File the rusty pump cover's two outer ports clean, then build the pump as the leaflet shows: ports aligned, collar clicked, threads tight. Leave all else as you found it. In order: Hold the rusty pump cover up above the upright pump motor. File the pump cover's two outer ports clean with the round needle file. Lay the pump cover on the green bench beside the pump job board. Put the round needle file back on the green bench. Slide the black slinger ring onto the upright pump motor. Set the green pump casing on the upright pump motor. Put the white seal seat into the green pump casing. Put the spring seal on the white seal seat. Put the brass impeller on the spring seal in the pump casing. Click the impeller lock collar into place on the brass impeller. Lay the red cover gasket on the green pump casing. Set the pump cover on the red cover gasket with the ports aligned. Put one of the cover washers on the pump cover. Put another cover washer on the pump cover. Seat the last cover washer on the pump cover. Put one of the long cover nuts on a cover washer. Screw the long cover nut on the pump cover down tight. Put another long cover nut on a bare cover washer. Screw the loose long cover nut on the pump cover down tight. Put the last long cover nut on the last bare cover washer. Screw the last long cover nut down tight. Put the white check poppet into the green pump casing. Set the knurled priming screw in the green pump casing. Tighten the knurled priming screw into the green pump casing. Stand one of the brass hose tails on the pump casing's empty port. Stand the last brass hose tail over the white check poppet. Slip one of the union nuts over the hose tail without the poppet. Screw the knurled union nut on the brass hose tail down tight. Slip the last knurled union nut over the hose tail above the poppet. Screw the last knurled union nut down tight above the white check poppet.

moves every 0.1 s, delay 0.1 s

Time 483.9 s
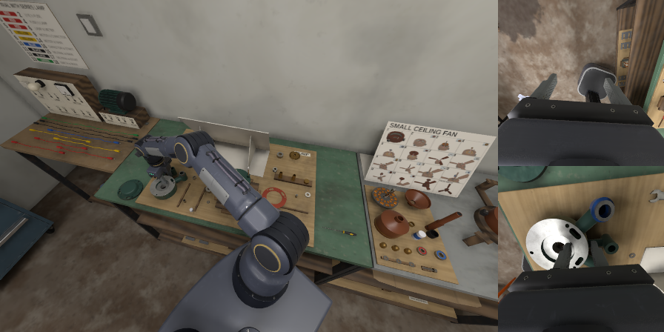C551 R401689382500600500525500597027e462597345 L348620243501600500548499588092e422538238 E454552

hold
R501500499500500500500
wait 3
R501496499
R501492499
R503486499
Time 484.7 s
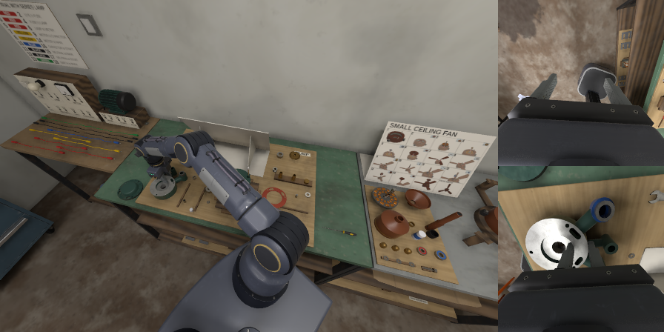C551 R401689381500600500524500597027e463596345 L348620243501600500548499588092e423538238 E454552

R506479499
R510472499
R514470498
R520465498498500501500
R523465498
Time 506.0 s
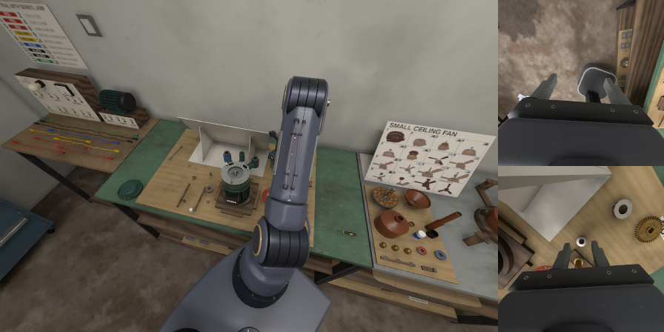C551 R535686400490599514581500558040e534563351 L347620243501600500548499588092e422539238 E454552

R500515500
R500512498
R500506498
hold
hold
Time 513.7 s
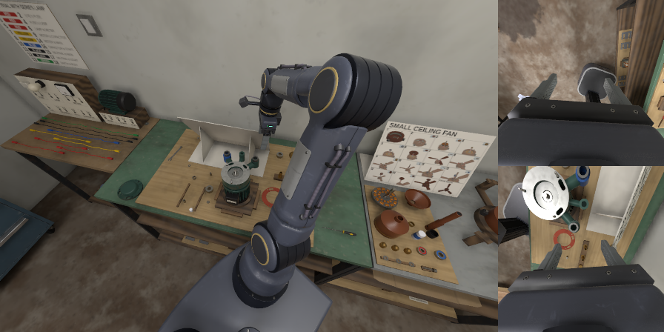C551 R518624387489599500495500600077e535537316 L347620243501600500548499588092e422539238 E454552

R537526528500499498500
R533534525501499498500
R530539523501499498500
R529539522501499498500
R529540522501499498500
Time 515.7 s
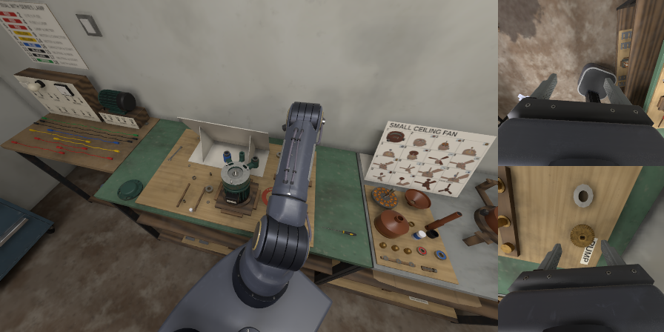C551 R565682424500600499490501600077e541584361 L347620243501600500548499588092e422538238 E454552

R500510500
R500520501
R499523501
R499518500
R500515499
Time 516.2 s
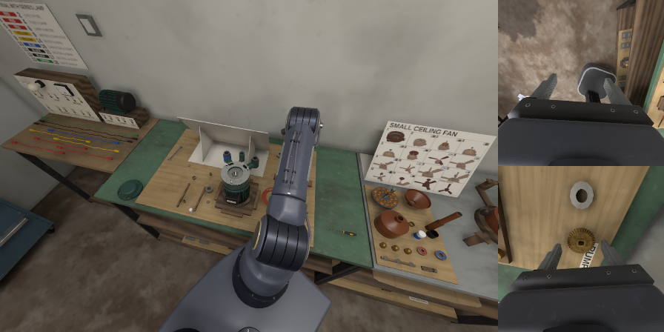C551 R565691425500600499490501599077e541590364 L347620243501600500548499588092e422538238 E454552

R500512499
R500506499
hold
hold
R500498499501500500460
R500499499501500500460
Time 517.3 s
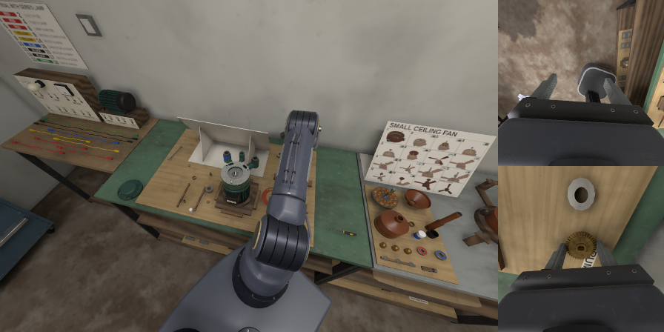C551 R565695425500600500490500600059e542592364 L347620243501600500548499588092e422538238 E454552

R500498499500500500490
hold
hold
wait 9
R500488498
R500477498
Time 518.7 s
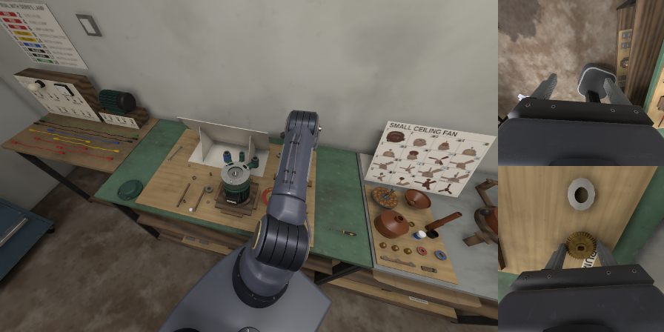C551 R565693425500600500490500600059e542591364 L347620243501600500548499588092e422538238 E454552

R500468499
R500465499
R500469499e495483494
R500475499e495487496
R499486499
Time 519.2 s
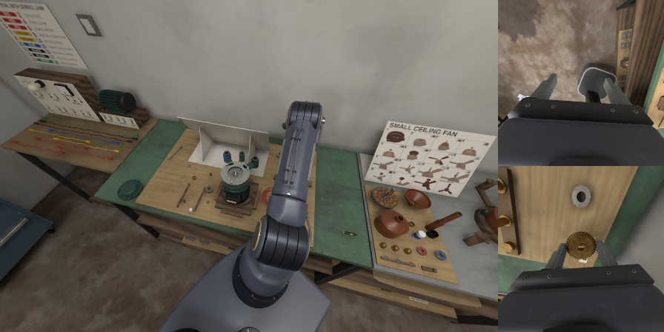C551 R565677425500600500490500599059e540582361 L347620243501600500548499588092e422539238 E454552

R500494499
hold
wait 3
B501501499
B505506495
B510512488
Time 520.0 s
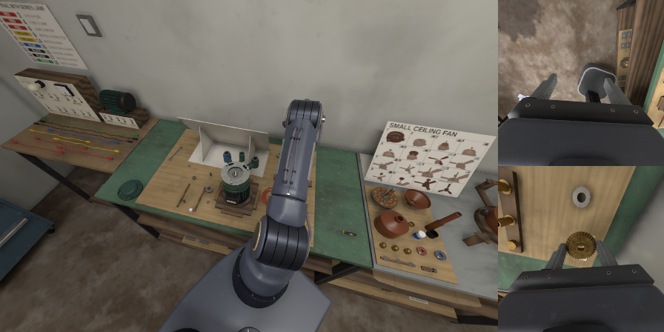C551 R565677425500600499490500600059e539581361 L347620243501600500548499588092e421539238 E454552

B516518481
B522524474
B527530468
B531535463
B536540458
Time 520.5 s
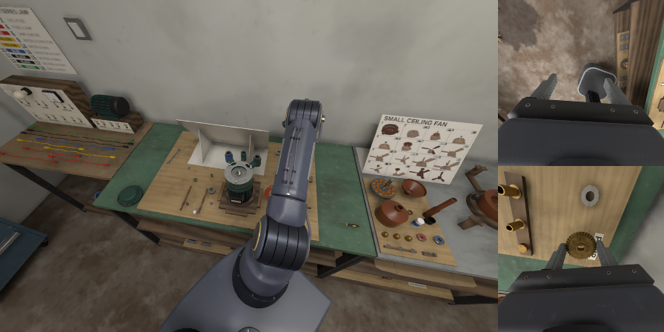C551 R565677425500600500490500600059e539581360 L347620243501600500548499588092e418539239 E454552

B540544453
B543546450
B546549447
B548551445
B549552444
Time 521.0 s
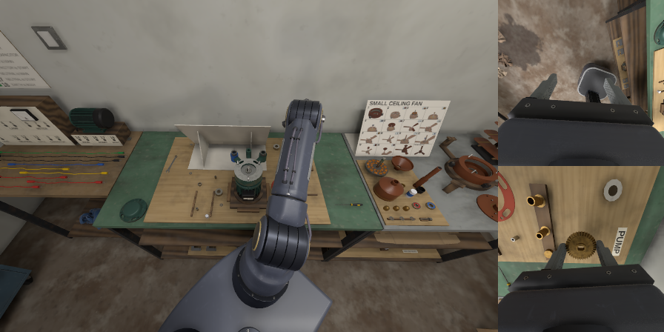C551 R565677425500600500490500600059e540582361 L347620243501600500548499588092e421539238 E454552

B550553443
B548552444
B548552443
B545549447
B543546451
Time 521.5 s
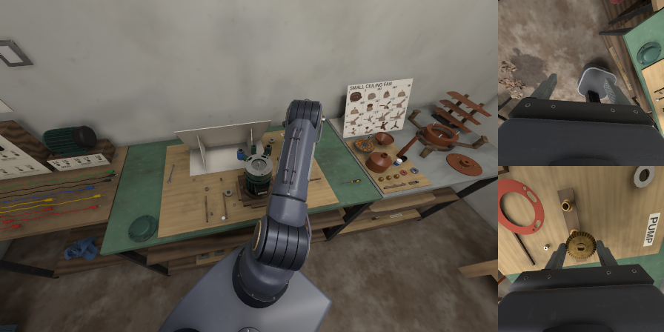C551 R565677425500600500490500600059e539581360 L348621243501600500548499588092e419539239 E454552

B541544452
B537540457
B532535463
B528531467
B522526473
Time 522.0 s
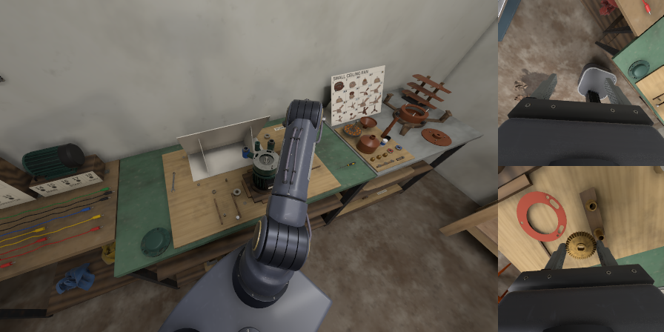C551 R565677425500600500490500600059e540581360 L348620243501600500548499588092e420538239 E454552

B517520479
B512513486
B506507493
hold
hold
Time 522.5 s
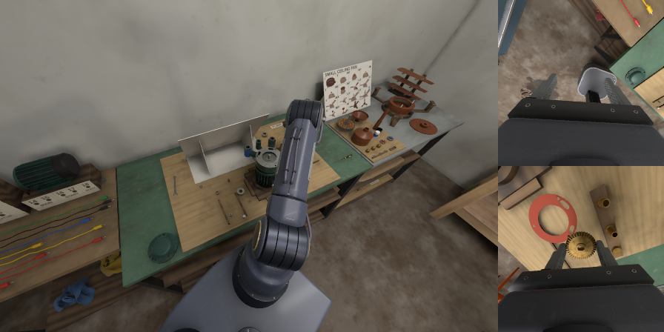C551 R566677425500600500490500600059e541581360 L348620243501600500548499588092e422538238 E454552

hold
hold
hold
hold
hold
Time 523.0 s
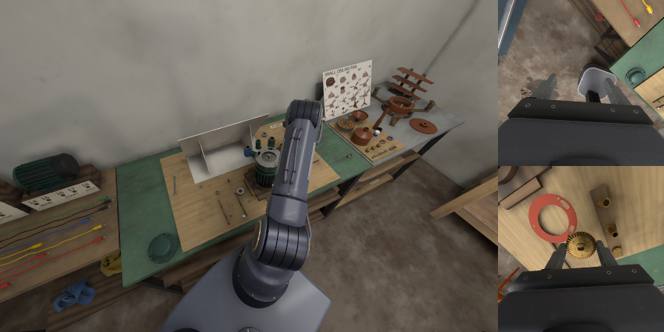C551 R565677425500600500490500600059e540581361 L347620243501600500548499588092e422539238 E454552

R494489493500498500500
R488478487500496500500
R482467481500494500500
R478462477500493500500
R475458475500492500500
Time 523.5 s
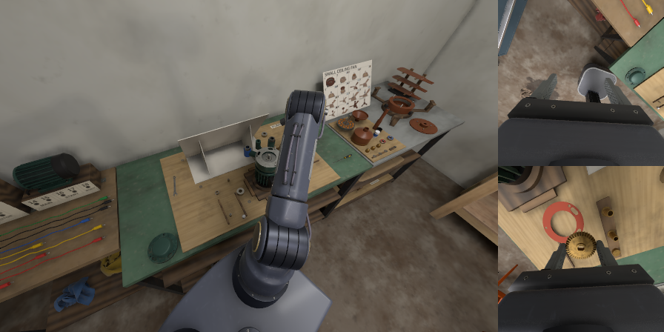C551 R558666418500600500482500598059e537567354 L347620243501600500548499588092e421539238 E454552

R475457474500492500500
R475456473499492500500
R475458473499492500500
R472461471500491500500
R469467468500490500500
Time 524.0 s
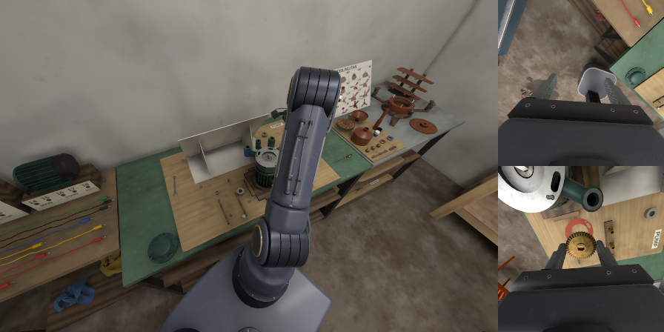C551 R544644405500600500467500595059e533548336 L347620243501600500548499588092e422539238 E454552

R465477465499489500500
R463487462499488501500
R463495463499488501500
R466498466500489500500
R472499472500491500500
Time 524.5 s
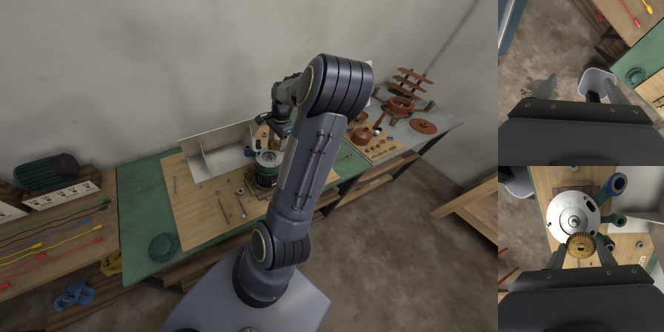C551 R526638387500600500448500586059e534539320 L347620243501600500548499588092e422539238 E454552

R480499478500493500500
R490499489
R497499496
hold
hold
hold
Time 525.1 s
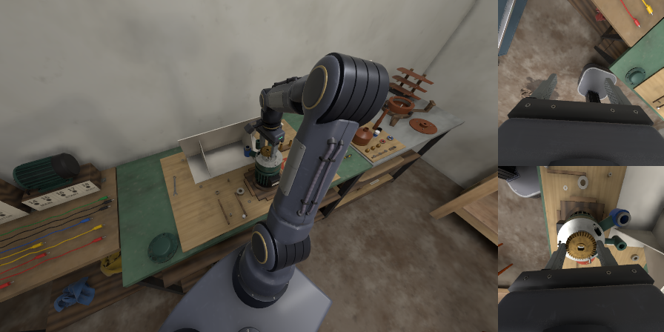C551 R520638381500600500443500582059e535537317 L347620243501600500548499588092e422539238 E454552

hold
R501499499
hold
R501499499
R501499499
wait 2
R504507501500499500500
R507514504
R506514504
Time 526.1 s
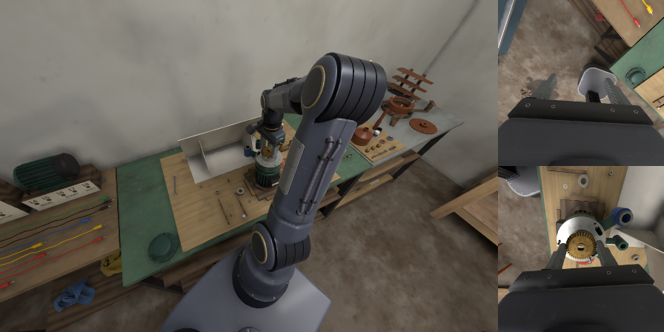C551 R522642382500600500443500582059e534538319 L347620243501600500548499588092e422539238 E454552

R504510502
R502507500
R501505499
hold
hold
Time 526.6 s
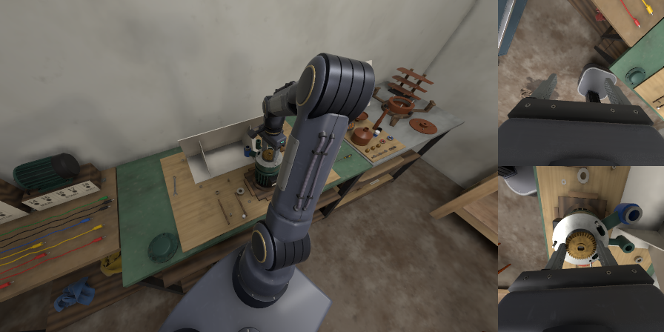C551 R523646383500600500443500582059e534539322 L347620243501600500548499588092e422539238 E454552

hold
R501501499
R501504499
R501505499
R501504499
R501502499
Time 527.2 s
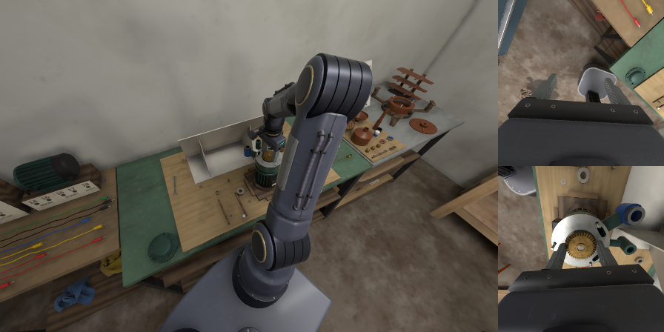C551 R523648383500600500443500582059e533540323 L347620243501600500548499588092e422539238 E454552

hold
hold
R501500499500500500510
hold
hold
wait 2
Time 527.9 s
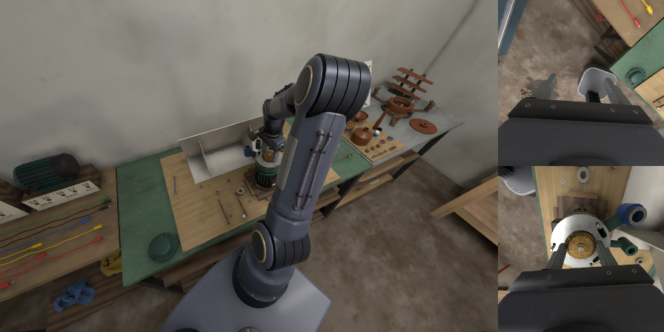C551 R523648383500600500443500582069e533540323 L347620243501600500548499588092e422539238 E454552

hold
R500493499
R501482499
R492476497500498500466
R477479492500496500500
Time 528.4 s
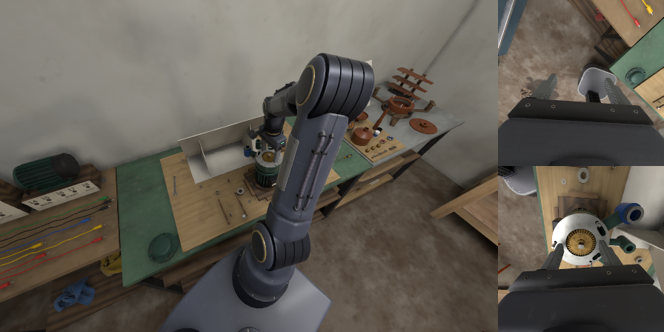C551 R523643383500600500443500582069e534538320 L347620243501600500548499588092e422539238 E454552

R463487488500494500500
R455498486500492500500
R454510486500491500500
R455521486500492501500
R459529487500493501500
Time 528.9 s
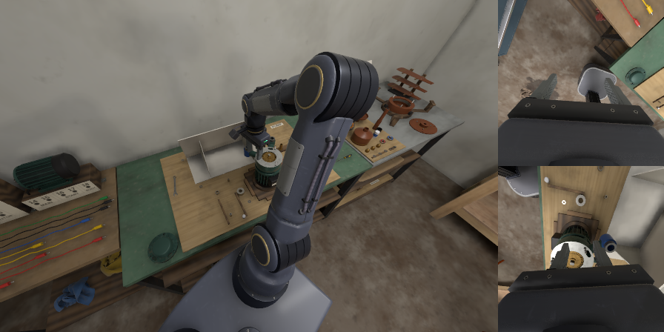C551 R499644376500600500431500573035e531538322 L347620243501600500548499588092e422539238 E454552

R463534488500494500500
R466537489500494500500
R467538490500494501500
R467538490501494501500
R466538489501494501500
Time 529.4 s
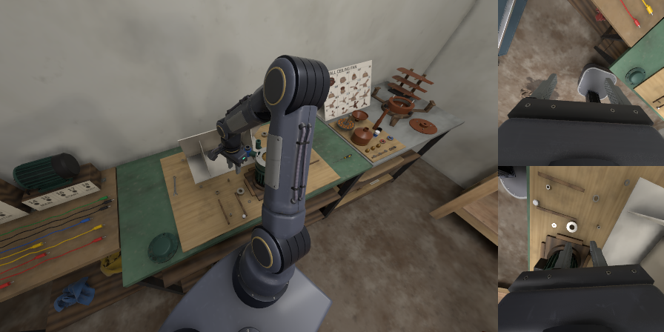C551 R482662371500600500424500565035e516546335 L347620243501600500548499588092e422539238 E454552

R468536489500494500500
R469534490500495500500e462520516
R474529492501495501500
R479523493501496501500
R488514496
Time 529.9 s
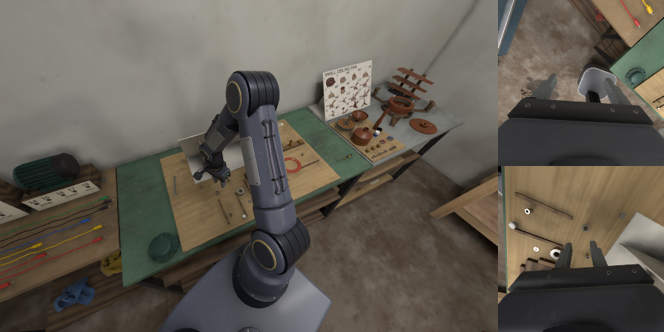C551 R466680366500600500418500557035e499555343 L348620243501600500548499588092e422538238 E454552

R495506498500499500500
hold
hold
hold
hold
R500510499
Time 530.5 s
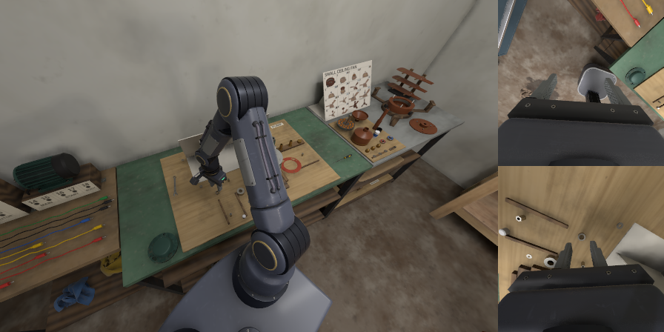C551 R463683366500600500417500556035e497557344 L348620243501600500548499588092e422538238 E454552

R499521499
R500523499
R500519499
R500515499
R500512499
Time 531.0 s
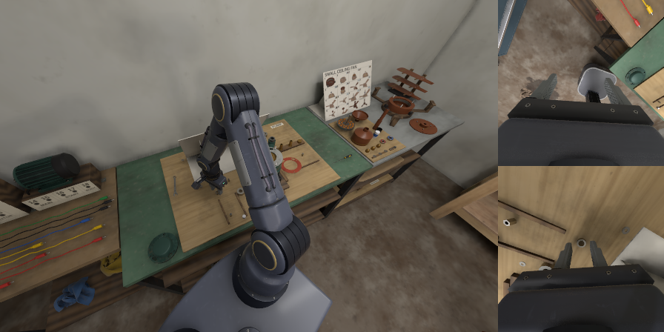C551 R463692366500600500417500556035e492564348 L348620243501600500548499588092e422538238 E454552

R501507499
hold
hold
R500499500500500500466
hold
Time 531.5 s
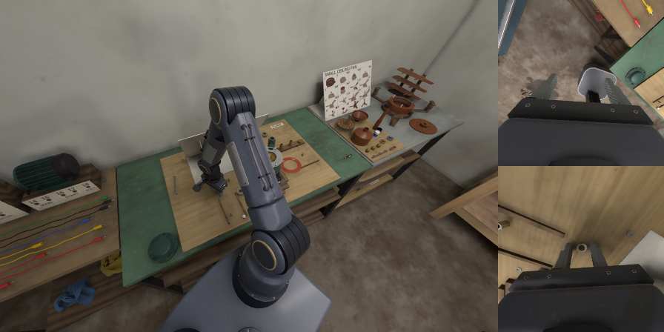C551 R463695366500600500417500556035e491565348 L348620243501600500548499588092e422538238 E454552

hold
hold
hold
hold
hold
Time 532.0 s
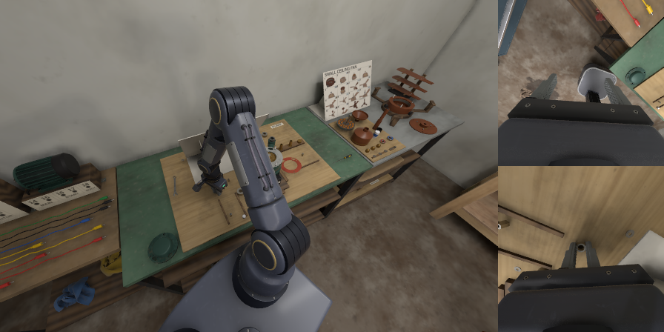C551 R463695366500600500417500556018e491565348 L348620243501600500548499588092e422538238 E454552

hold
R503488499
R506476500500501501500
R515466503500502501500
R525463507500503500500
R532460509500504500500
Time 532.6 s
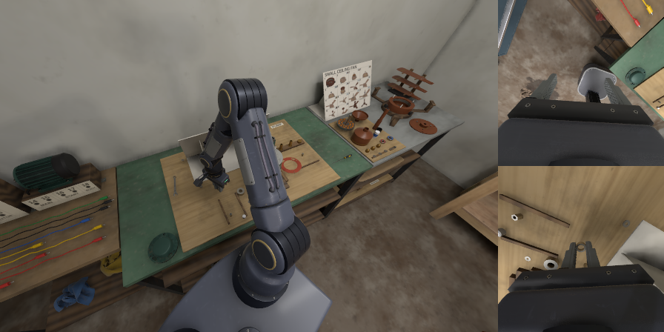C551 R470680368499600500419499559018e502556344 L348620243501600500548499588092e422538238 E454552

R533459509500504500500
R533458508500504499500
R533458508499504499500
R533459508499504500500
R533459509500505500500
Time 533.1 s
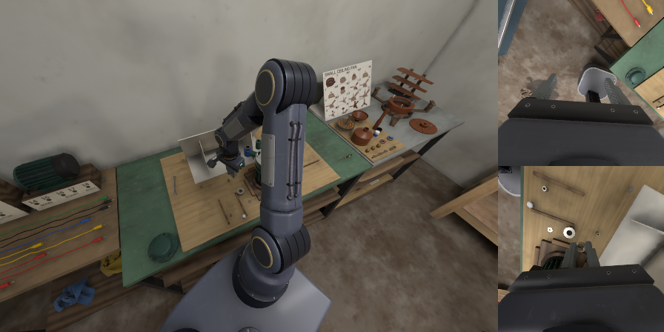C551 R486661372500600500423500564018e521544333 L348620243501600500548499588092e422539238 E454552

R534458509500505500500
R534459508500504499500
R537464509500504499500
R540470511500505500500
R543481511500506500500
